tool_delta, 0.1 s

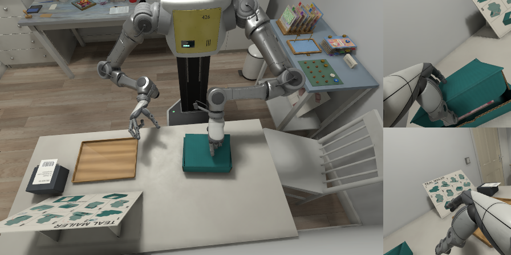R -213 722 416, 48 51 -71, -74 -20 -64, 93, tips 10 -4 134, 25 106 137, 7 104 136, -11 44 71. L 83 759 362, 1 100 -5, -3 5 100, 56, tips 11 -1 134, 17 -99 136, 7 -48 71, -11 -45 63. Base. Camera 873, -1 86 52, 100 1 0

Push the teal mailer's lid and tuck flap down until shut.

R474545481501493487484t502510500i500494498m500490500r500500500 L501506512511501501485t499495501i500506500m500500500r500500500 B500500500
